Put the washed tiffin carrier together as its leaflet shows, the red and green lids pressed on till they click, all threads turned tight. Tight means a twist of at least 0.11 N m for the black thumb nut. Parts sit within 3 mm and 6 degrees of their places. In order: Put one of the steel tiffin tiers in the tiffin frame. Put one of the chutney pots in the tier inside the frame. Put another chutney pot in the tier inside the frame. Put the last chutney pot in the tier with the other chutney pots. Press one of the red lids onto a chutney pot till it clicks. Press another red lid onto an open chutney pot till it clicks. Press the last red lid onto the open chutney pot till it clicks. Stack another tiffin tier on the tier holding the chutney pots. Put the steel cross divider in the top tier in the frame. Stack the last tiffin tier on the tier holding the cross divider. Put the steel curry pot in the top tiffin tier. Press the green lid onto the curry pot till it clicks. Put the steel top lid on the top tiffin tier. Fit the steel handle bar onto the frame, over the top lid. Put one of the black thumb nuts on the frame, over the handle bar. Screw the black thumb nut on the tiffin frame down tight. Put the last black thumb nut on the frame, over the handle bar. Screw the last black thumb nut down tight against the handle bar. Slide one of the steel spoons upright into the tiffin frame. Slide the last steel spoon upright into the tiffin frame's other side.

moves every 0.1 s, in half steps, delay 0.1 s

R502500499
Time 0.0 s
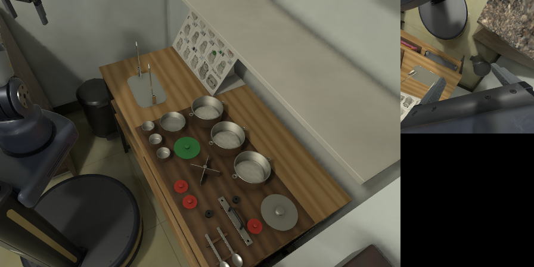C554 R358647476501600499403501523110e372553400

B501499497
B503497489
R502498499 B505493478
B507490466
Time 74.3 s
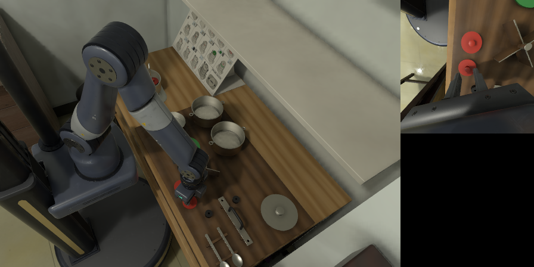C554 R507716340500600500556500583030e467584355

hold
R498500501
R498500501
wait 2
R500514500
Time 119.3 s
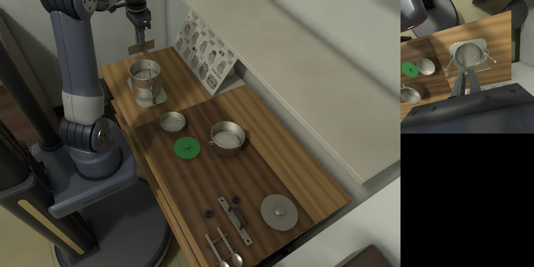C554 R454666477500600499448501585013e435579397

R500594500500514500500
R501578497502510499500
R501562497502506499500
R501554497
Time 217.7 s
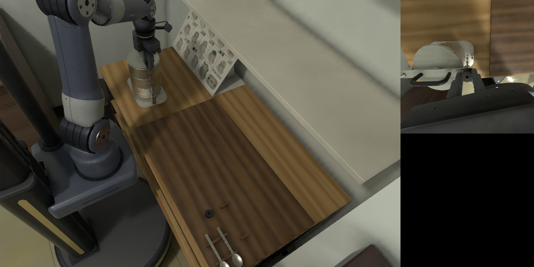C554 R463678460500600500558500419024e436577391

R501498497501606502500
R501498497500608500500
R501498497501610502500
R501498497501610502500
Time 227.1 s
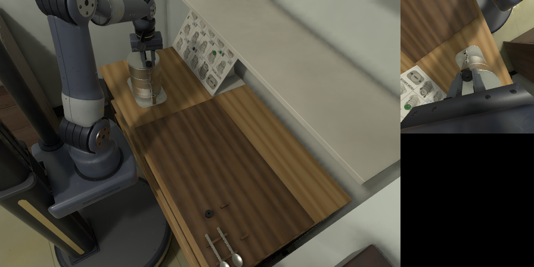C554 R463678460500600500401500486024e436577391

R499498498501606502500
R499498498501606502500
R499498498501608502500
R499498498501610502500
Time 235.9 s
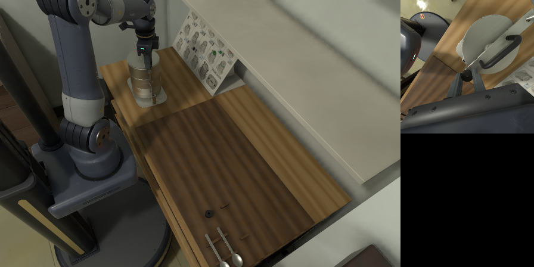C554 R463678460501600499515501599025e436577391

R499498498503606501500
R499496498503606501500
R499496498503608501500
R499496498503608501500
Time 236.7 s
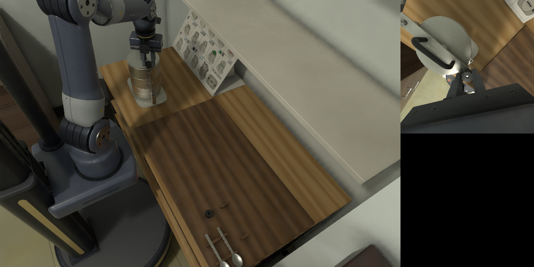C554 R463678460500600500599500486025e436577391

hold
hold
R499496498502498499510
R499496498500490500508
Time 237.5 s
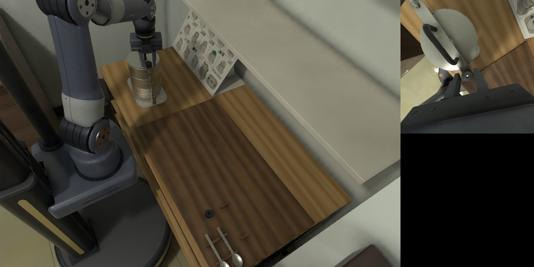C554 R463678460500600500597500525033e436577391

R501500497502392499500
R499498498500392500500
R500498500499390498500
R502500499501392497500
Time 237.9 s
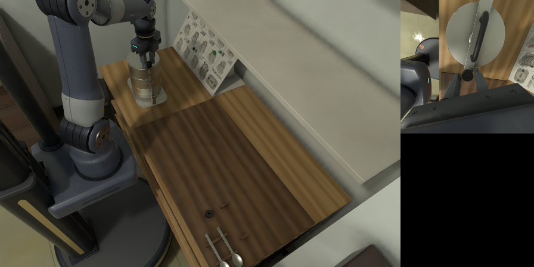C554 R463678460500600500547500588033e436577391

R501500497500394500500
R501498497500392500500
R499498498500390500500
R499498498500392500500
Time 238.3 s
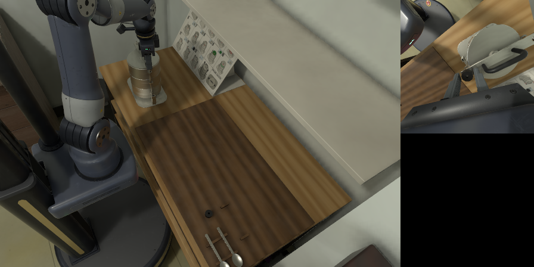C554 R463678460500600500468500595033e436577391

R502500499500394500500
R502500499502392499500
R501498497502392499500
R499498498499392498500
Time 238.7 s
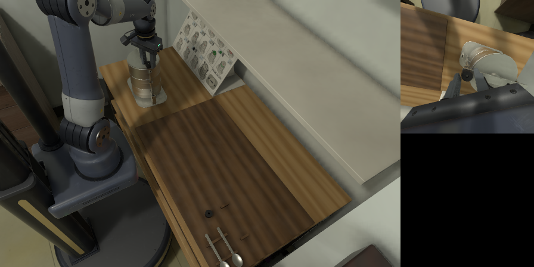C554 R463678460500600500409500541033e436577391

R499500498499392498500
R499500498502394499500
R501498497502392499500
R501498497499392498500
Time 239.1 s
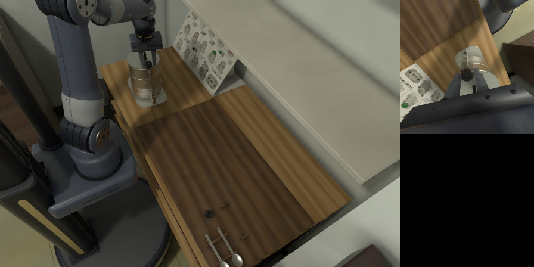C554 R463678460500600501412500452033e436577391

R502500499499392498500
R500500500500390500500
R501498497500394500500
R501498497502394499500
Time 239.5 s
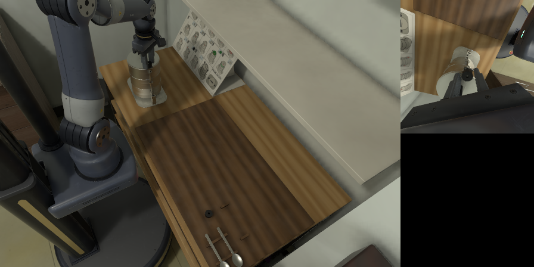C554 R463678460500600500466500406033e436577391

R499500498502394499500
R499500498500392500500
R501498497499392498500
R502498499502398499500
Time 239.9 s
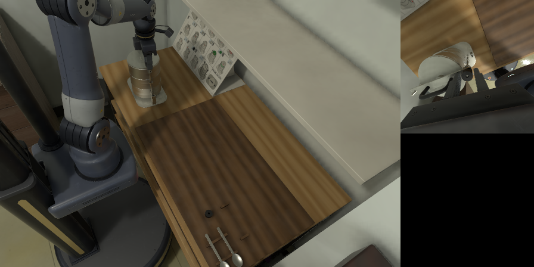C554 R463678460499600500544500410033e436577391

R499498498502436499500
R501500497500478500500
hold
hold
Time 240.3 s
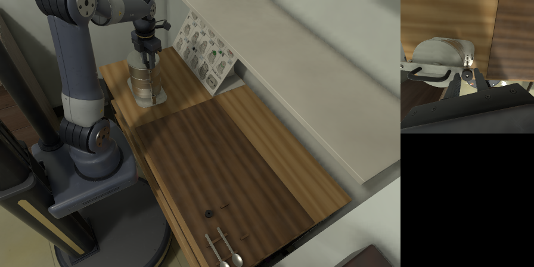C554 R463678460500600500575500434033e436577391

R499498498500502500467
R499498498500504500500
hold
R502500499500510500500
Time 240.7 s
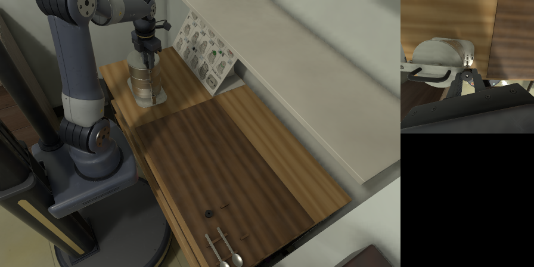C554 R463678460500600500574500433025e436577391

R502500499500546500500
R502500499500582500500
R502500499500602500500
R502498499500606500500
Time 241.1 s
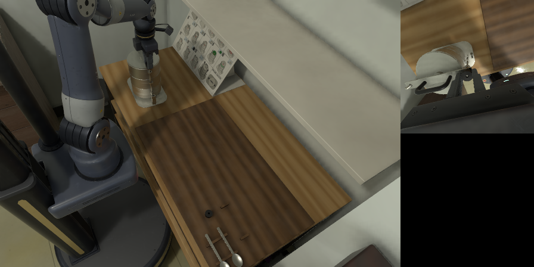C554 R463678460500600500540500408025e436577391

R502498499500610500500
R501498497500604500500
R501498497501578502500
R501498497501548502500
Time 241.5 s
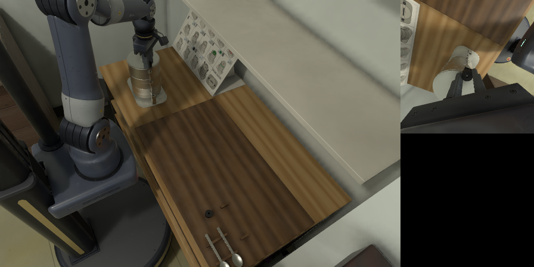C554 R463678460500600500464500407025e436577391

R501498497500538500500
R501498497500536500500
R501498497501534502500
R501498497500540500500
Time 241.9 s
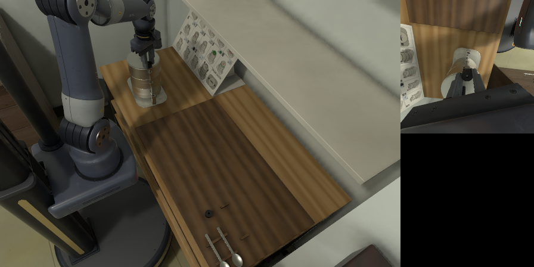C554 R463678460500600500438500422025e436577391

R501498497500566500500
R501498497501594502500
R501498497501606502500
R501498497501602502500
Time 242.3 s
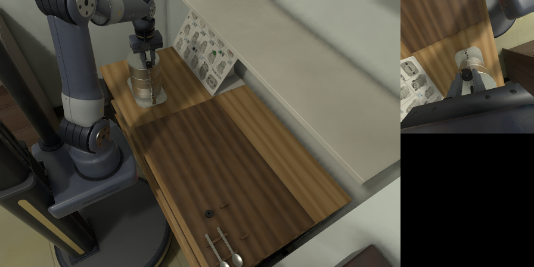C554 R463678460501600500406501467025e436577391

R501498497501578502500
R501498497501550502500
R501498497501538502500
R501498497501536502500
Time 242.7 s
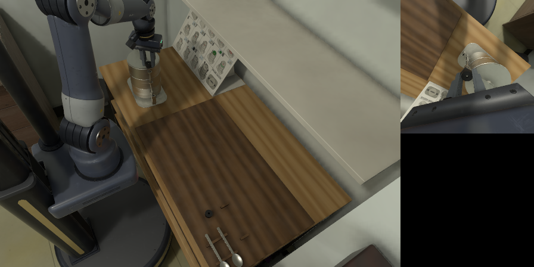C554 R463678460501600500403501523025e436577391

R499498498501534502500
R499498498501540502500
R499498498501566502500
R499498498501592502500
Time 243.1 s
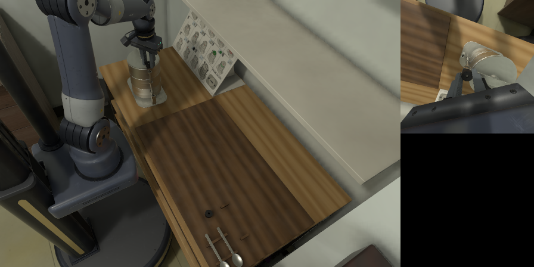C554 R463678460501600500413501550025e436577391

R499498498502604504500
R499498498502604504500
R499498498501576502500
R499498498503548501500
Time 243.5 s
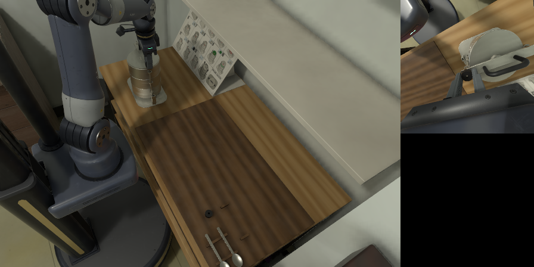C554 R463678460501600499474501597025e436577391

R499498498503538501500
R499498498501536502500
R499498498503536501500
R499498498503540501500
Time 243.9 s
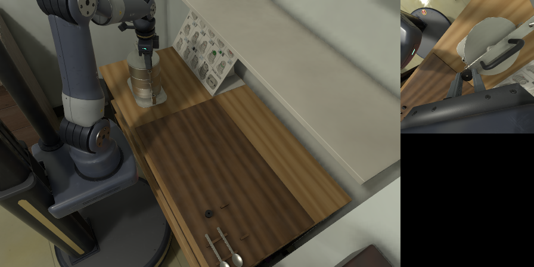C554 R463678460501600499499501600025e436577391

R499498498501566502500
R499498498503594501500
R499498498503606501500
R499498498503606501500
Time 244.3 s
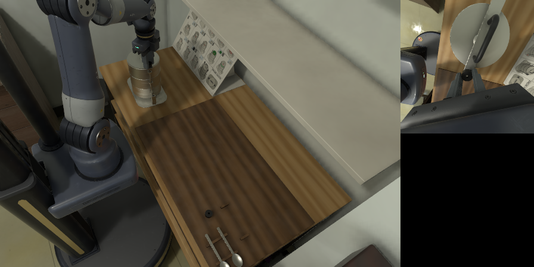C554 R463678460500600499553501585025e436577391

R499498498503608501500
R499498498501602502500
R499498498500486500500
hold
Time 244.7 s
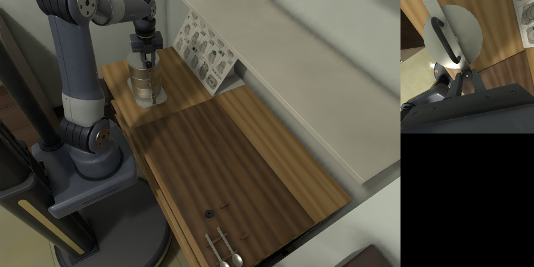C554 R463678460500600499594501533025e436577391

hold
hold
hold
R501498497500510500500
R501498497500522500500
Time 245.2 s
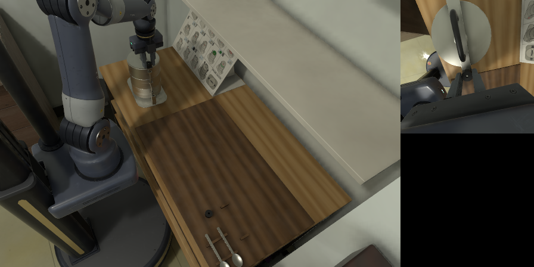C554 R463678460500600499584501554025e436577391

R501498497500528500500
R501498497500526500500
R501498497500516500500
hold
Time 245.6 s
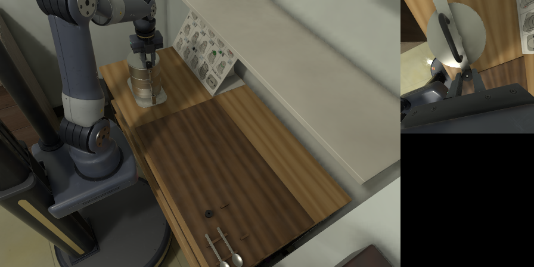C554 R463678460500600499592501538025e436577391

hold
R499498498500502500513
hold
hold
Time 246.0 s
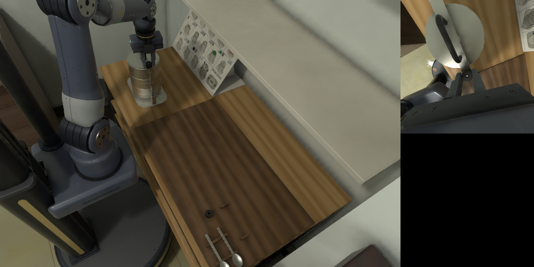C554 R463678460500600499593501536032e436577391

R501500497
R501496497
R501482497500498500500
R501464497
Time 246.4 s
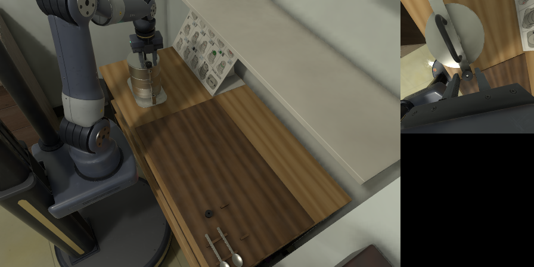C554 R463678460500600499593501536038e436577391

R502446495500492500500
R507440486500482500500
R520466458500474500500
R533500429500468500500
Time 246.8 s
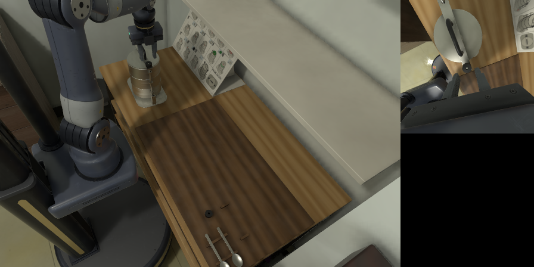C554 R463667459500600499591501542038e434576386

R539524413500466500500
R541534412499468498500
R542538410499468498500
R540538411499470498500
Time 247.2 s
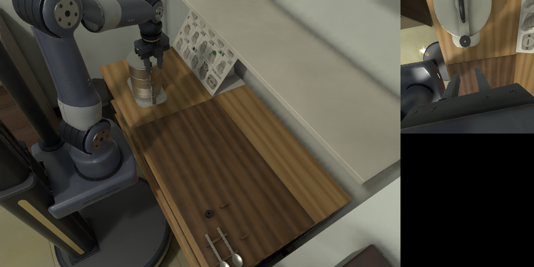C554 R471671442500600499577501563038e432574377

R541538412499470498500
R543540409499468498500
R542538412499470498500
R542538412499470498500
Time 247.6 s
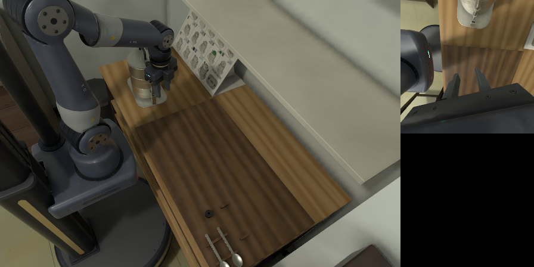C554 R480679422500600500560500580038e430574372

R542538412499468498500
R542538412499468498500
R543538409497468499500
R542538412497470499500
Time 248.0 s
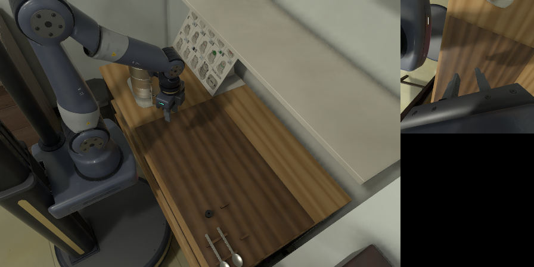C554 R489688402500600500539500592038e432574372

R544540411497470499500
R545540408499468498500
R543538409499468498500
R544538411497470499500
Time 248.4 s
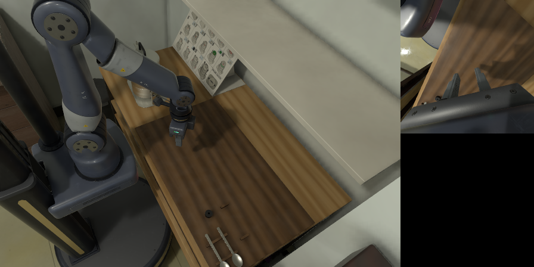C554 R498696383500600501517500599038e442575372

R544538411497470499500
R544538411497468499500
R545538408496468497500
R544536411497468499500
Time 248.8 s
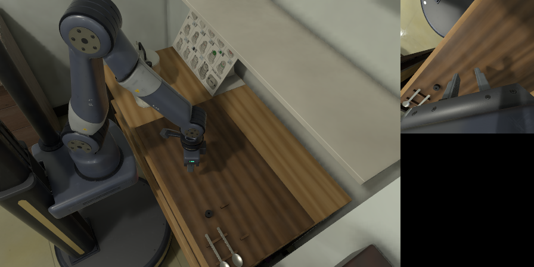C554 R507705363500600501493499600038e456578367

R542534412497470499500
R543534409499470498500
R541532414499470498500
R538526425497474499500
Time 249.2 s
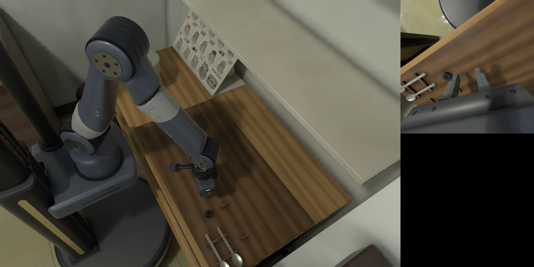C554 R516713344500600501470500595038e469585357

R527518445497482499500
R517512466497488499500
R509506482
R502500495500498500500
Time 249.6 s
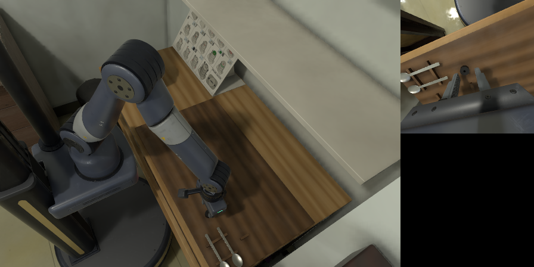C554 R522717331501600500456500590038e475590350

R500498500
hold
hold
hold
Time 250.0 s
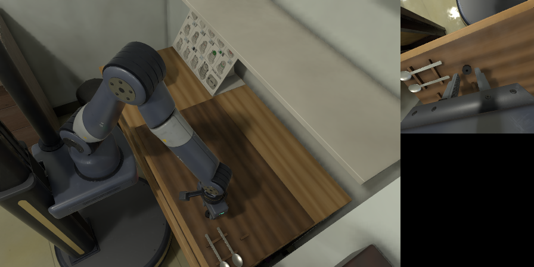C554 R523718330501600500455500589038e476590349

hold
hold
R497500504
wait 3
R499510498500502500504
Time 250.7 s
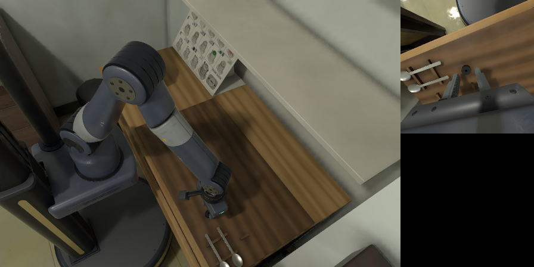C554 R523718331501600500455500589038e475590350

R499522498
R502528499500502500500
R500526500
R500522500
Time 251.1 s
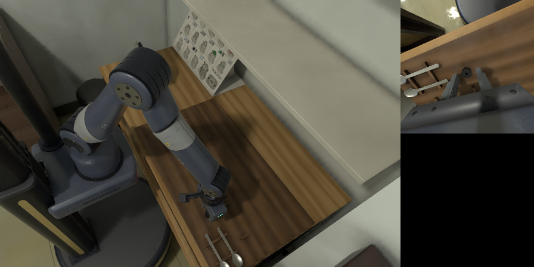C554 R523723330500600500456500590042e479593348

R498520501
hold
R500502500
hold
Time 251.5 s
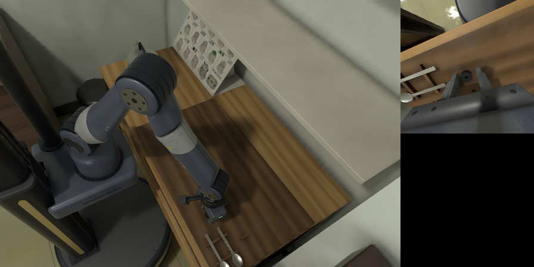C554 R523726330501600500456500590042e481594347

hold
R498500501500500500460
R498500501500500500460
R498500501500500500460
hold
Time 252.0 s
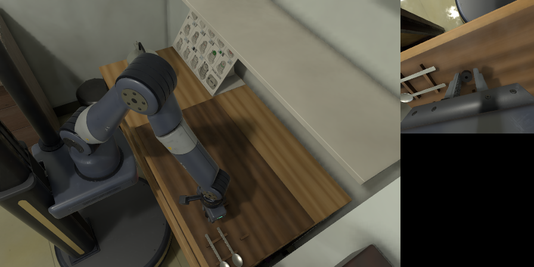C554 R523726330500600500456500590027e481595347

hold
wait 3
R497482504
R494464511500498500500
R486450531500496500500
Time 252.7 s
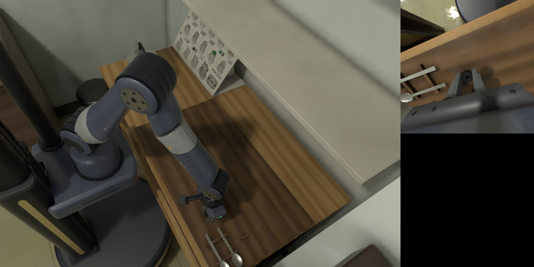C554 R522725331500600500456500590025e480594348

R475440549500494500500
R470430563500492500500
R468428568500490500500
R465426572500490500500
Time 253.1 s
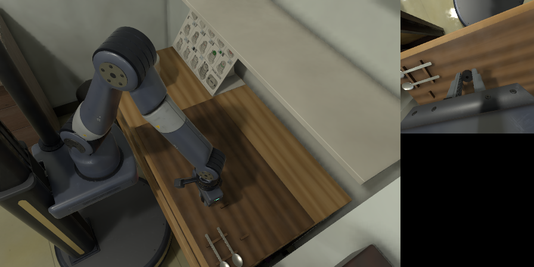C554 R517710342501600499451501587025e464582359

R464426570503490501500
R466426569503490501500
R468428568501490502500
R467428571501490502500
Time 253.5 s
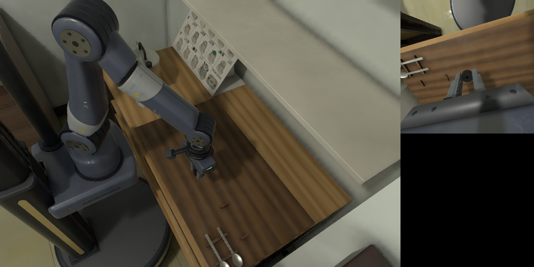C554 R511695356501600500446501584025e450577366

R467428571503490501500
R465430572503490501500
R463434577503490501500
R462444584501490502500
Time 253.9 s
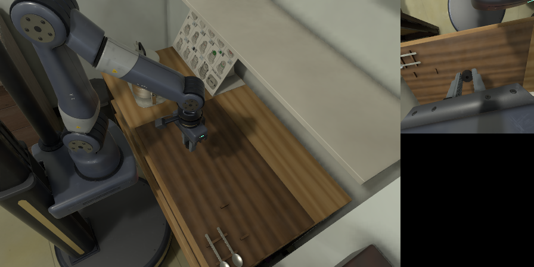C554 R503679371501600500439501580025e432574370

R458456590501490502500
R458470590503490501500
R457478596503490501500
R456484598503490501500
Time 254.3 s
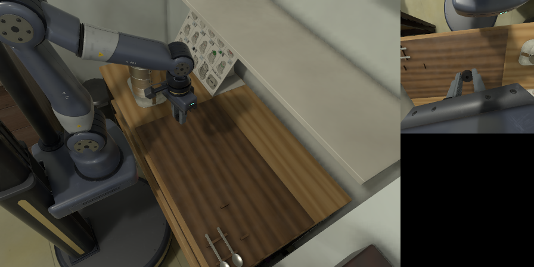C554 R493669393501600499433501574025e420574366

R455488596503490501500
R455490596501490502500
R456490598501490502500
R456490598503490501500
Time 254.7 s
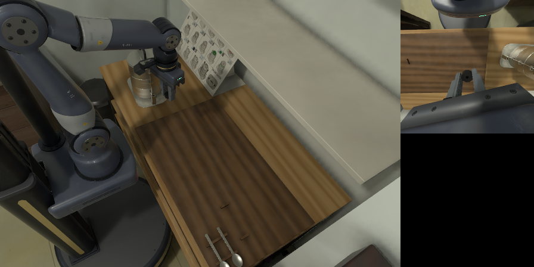C554 R485666412501600499428502569025e421574365

R456490598503490501500
R456490598501490502500
R455490601501490502500
R455490601503492501500
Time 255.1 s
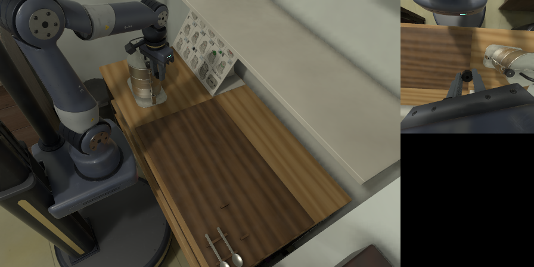C554 R473664436501600499422502563025e429574372

R456490598503490501500
R456490598501490502500
R457490596501490502500
R454490599501490502500
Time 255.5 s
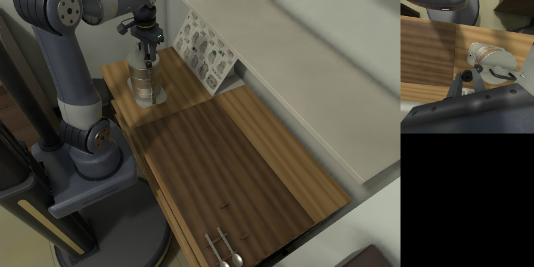C554 R465662454501600499419501558025e432575381

R456490598503490501500
R456490598503490501500
R457492596501490502500
R456500594501490502500
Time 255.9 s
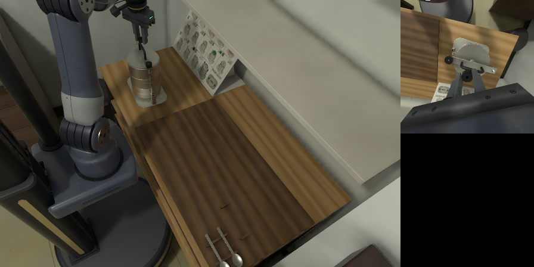C554 R455660476501600500414501552025e434578396

R458514588501490502500
R472538557502490499500
R488558526502492499500
R498554505
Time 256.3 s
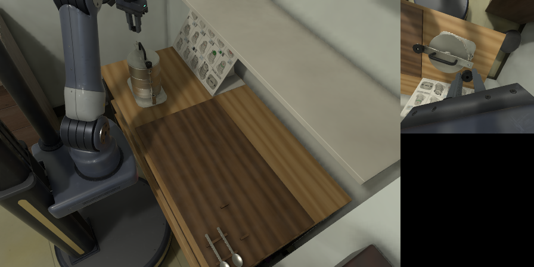C554 R446666495501600500410501544025e434585414

R502538499
R501518497
R501504497
R501500497500498500500
